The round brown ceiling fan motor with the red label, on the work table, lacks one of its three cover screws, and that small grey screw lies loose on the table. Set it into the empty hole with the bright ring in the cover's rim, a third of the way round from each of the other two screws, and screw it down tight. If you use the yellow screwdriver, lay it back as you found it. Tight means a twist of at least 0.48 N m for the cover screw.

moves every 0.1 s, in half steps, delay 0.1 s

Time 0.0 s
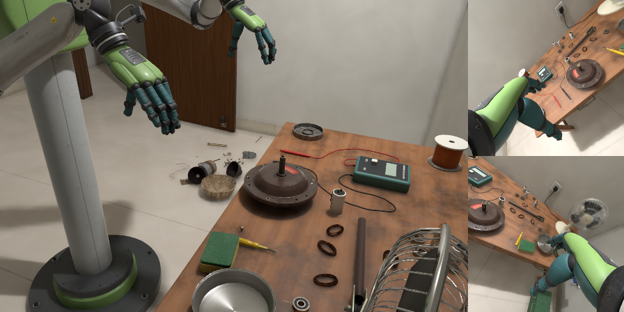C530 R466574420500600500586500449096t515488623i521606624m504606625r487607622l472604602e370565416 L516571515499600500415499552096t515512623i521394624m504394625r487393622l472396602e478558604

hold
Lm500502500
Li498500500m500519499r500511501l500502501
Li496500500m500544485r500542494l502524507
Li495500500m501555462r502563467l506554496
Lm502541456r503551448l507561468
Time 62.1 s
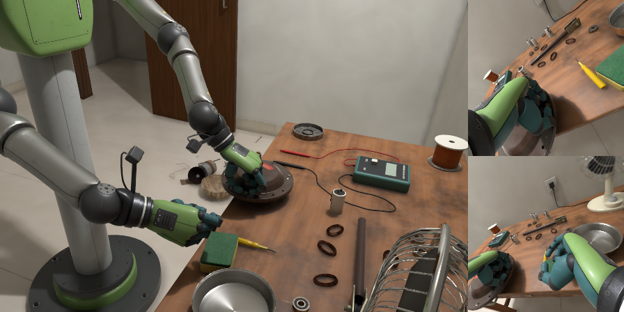C530 R495623407554550568579497439005t518533607i518561608m506544574r490540566l478539559e382575431 L514638444508600497403508522007t518469606i518437607m506456571r490459563l478460557e459562527

Lm500500502r500500502l500500501
L500500500502496499500m500500502
Lm500500502r500500502
L498500499m500500502l500501501
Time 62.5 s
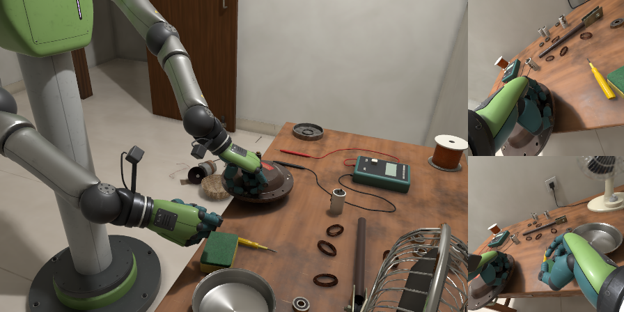C530 R495623407554550568579497439005t518533607i518561608m506544574r490540566l478539559e382575431 L514638444508600499401508514007t518469606i518437608m506457573r490459565l478460558e456561523

hold
hold
L498502501500490500500l501500501
L496502501500480500500t500498500i500503500
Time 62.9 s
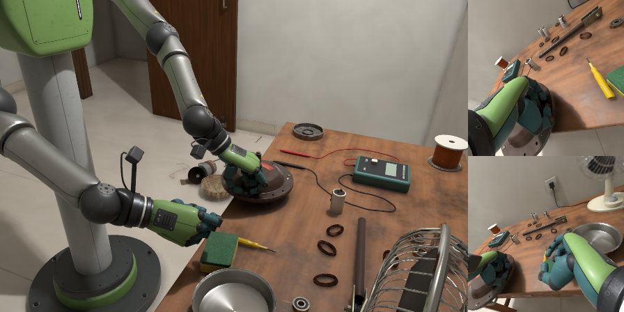C530 R495623407554550568579497439005t518533607i518561608m506544574r490540566l478539559e382575431 L514638444508600499401508513007t518469606i518437608m506457574r490459566l478461559e456561523

Lt500495500i501505500
hold
L503500503500498500500i501505500
L502500499500502500500i500505500
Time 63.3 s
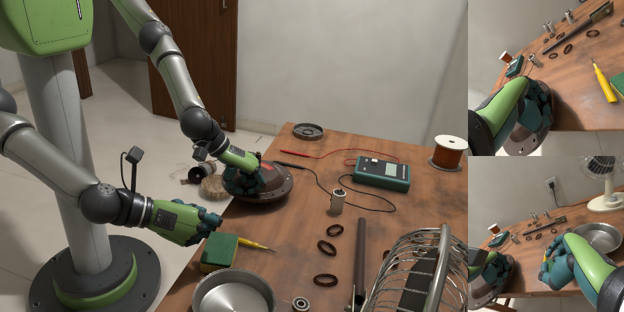C530 R495623407554550568579497439005t518533607i518561608m506544574r490540566l478539559e382575431 L514638444508600499400508505001t518465606i519441608m506457574r490459566l479461560e452560519

L501500498499520498500t500504500i500505500
L502500501499540498500i500505500e559518568
L501502502500552500500t500498499i500503498m500500499r500500499l500500499
L500502500501564502500m500500498r500500497l500500498
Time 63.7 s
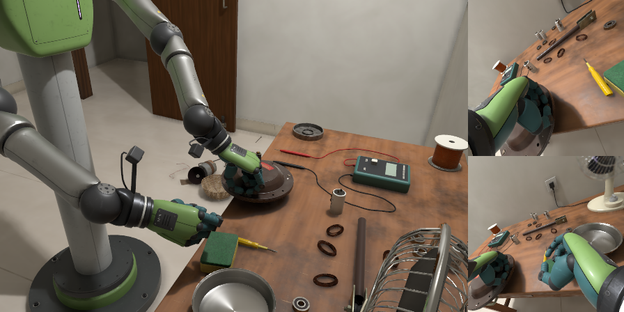C530 R495623407554550568579497439005t518533607i518561608m506544574r490540566l478539559e382575431 L514638444509600498403509524001t518468606i519446608m506457574r490459566l479461560e458562526

L498502499501572502500t500495499i500503498m500500497l500500497
L499502498500576500500m500500497r500500497
L499502498500572500500
L500502500498548501500t500499499i500501499m500500501r499500500
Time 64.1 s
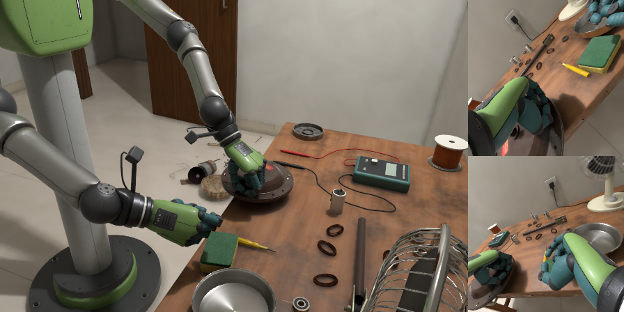C530 R495623407554550568579497439005t518533607i518561608m506544574r490540566l478539559e382575431 L514638444506600495429508570000t517465606i519445608m506457571r490459563l479460557e468563539

Lt500501500i500499500r500500501l500500501
L498502501500482500500t500502500e499498496
L499502502500450500500t500503500i500498500
L498502501500434500500t500503500i500497500
